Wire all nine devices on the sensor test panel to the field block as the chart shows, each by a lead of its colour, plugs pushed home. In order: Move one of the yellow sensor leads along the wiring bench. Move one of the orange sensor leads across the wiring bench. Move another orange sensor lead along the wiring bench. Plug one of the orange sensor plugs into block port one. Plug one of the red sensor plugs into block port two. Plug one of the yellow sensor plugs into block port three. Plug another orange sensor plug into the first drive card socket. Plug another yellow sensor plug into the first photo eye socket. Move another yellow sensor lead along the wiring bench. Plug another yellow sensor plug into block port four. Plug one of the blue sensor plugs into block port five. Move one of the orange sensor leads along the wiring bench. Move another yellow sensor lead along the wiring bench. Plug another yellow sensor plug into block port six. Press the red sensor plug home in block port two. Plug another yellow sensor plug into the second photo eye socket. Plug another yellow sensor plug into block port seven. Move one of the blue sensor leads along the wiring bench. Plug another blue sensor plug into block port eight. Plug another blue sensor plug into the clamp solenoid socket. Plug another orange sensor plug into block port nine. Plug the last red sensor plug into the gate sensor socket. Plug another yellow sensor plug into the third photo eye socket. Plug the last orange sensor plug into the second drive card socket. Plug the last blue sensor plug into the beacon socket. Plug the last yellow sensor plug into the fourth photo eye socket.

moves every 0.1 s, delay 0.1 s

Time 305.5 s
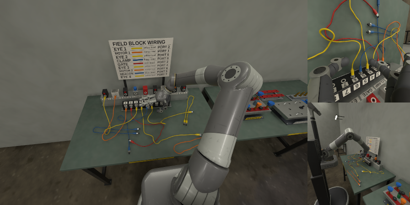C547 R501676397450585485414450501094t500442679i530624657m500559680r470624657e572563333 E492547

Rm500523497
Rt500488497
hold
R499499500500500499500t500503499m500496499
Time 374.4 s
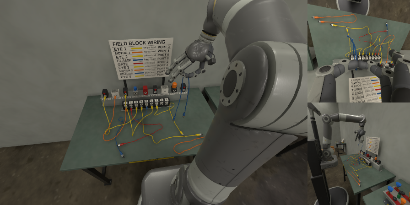C547 R549590379479598502403480486000t500487659i530594676m500506661r470594676e539527284 E492547

R561507525501506498500
R559506524501505498500e524512532
R556506522500505497500
R551506519500505498500
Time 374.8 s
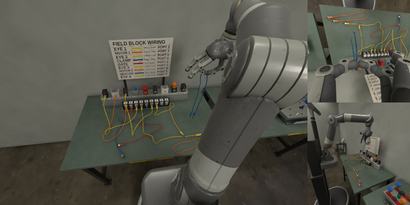C547 R577593390482598504402482494000t500487659i530594676m500506661r470594676e549532299 E492547

R544505518501504498500
R539504516501503498500
R534503514501503498500
R528504512
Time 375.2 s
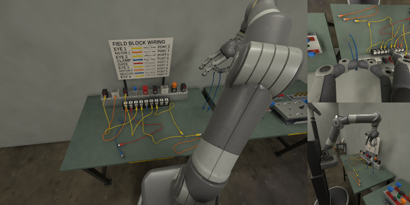C547 R594594396484599505401484499000t500487659i530594676m500506661r470594676e557538308 E492547

R512507506501501499500
R496512501
R483520497
R477528496500501500500
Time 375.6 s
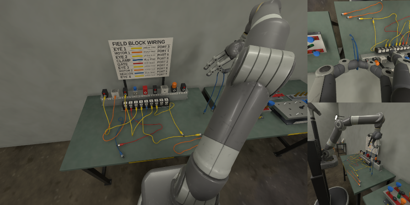C547 R600599399485599506401485501000t500487659i530594676m500506661r470594676e558539310 E492547

R474534496
R473537496500500501500
R471538495
R471538495
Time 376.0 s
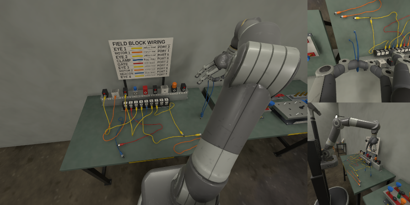C547 R588615398484599505401484502000t500487659i530594676m500506661r470594676e553536306 E492547

R471538495
R471539495501500501500
R472539495
R472538495500500501500
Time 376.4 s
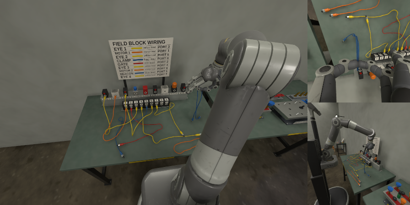C547 R575633395484598506401484502000t500487659i530594676m500506661r470594676e550535305 E492547

R471538495
R471538496500500501500
R471539495
R472539495501501501500
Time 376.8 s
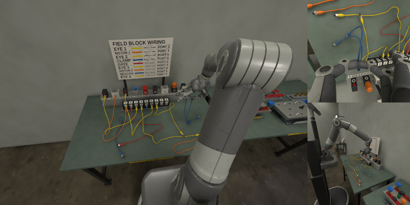C547 R562651394482598506402482502000t500487659i530594676m500506661r470594676e548536308 E492547

R471539495
R471538495500500501500
R472538495
R472539495501500501500
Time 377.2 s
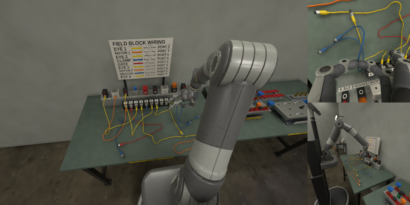C547 R549668392481598505402481503000t500487659i530594676m500506661r470594676e547539314 E492547

R471539495e494510518
R472538495e493512520
R473537496e494513520
R476534496e495513519
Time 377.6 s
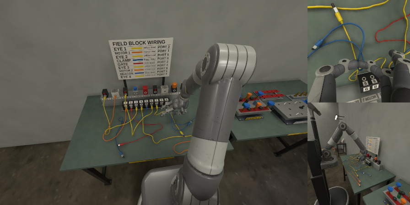C547 R536686390481598506402480503000t500487659i530594676m500506661r470594676e544544322 E492547

R480529496e495512517
R483524497
R487520498500500499500
R490517498500500498500
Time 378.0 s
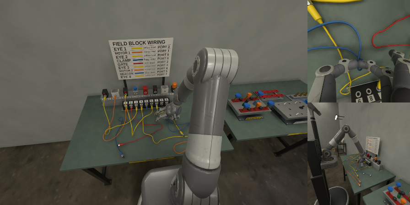C547 R528699388481598506402481503000t500487659i530594676m500506661r470594676e541549330 E492547

R493512499
R496507499
R499503499
hold
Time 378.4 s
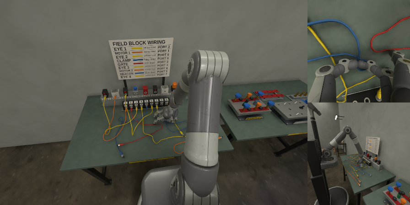C547 R525703388483598506402482503000t500487659i530594676m500506661r470594676e540551332 E492547

hold
hold
hold
hold
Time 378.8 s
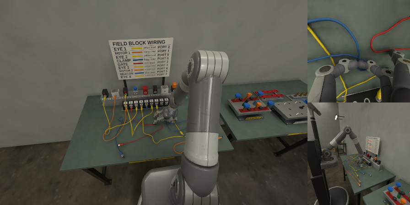C547 R525703388482598506402482503000t500487659i530594676m500506661r470594676e540551332 E492547

hold
Rt500515490i500502499m500477484r500502499
Rt500506494i500512494m500490491r500512494
Rt500494498i500523486m500507497r500520489
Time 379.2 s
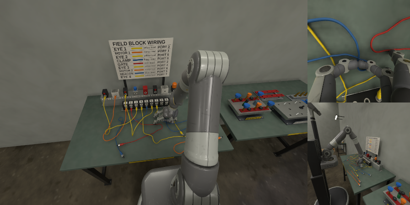C547 R525703388482598506402482503000t500487659i530595676m500506661r470595676e540551332 E492547

Rt500488500i500522486m500516499r500523486
Rt500487500i500516489m500518500r500518487
Rt500491501i500510492m500512502r500512490
Rt500496500i500506495m500504501
